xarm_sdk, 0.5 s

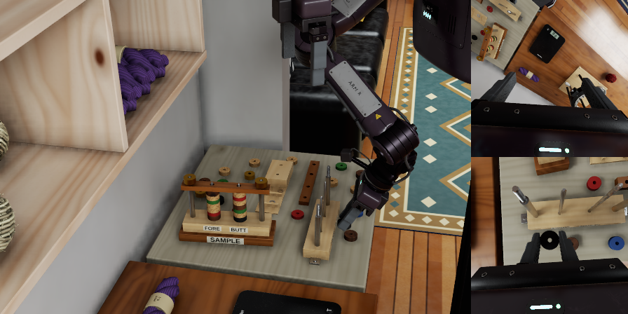R 304 -39 84, 43 -25 -87, -52 -85 -1, 30. L 504 175 586, 0 0 -100, 0 100 0, 110. Base. Camera 902 1121 1014, -25 -83 -50, -95 31 -4
right.set_servo_cartesian([303.7, -39.2, 84.4, -179.1, -29.6, -31.9])
right.set_gripper_position(233)
left.set_servo_cartesian([504.1, 174.6, 585.7, 180.0, -0.1, 179.9])
left.set_gripper_position(850)
base.move(0.0, 0.0, 0.0)

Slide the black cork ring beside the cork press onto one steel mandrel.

right.set_servo_cartesian([283.0, -117.5, 154.5, -180.0, -29.8, -32.0])
right.set_gripper_position(3)
left.set_servo_cartesian([504.1, 175.9, 585.9, 180.0, 0.0, 180.0])
base.move(0.0, 0.1, 0.0)
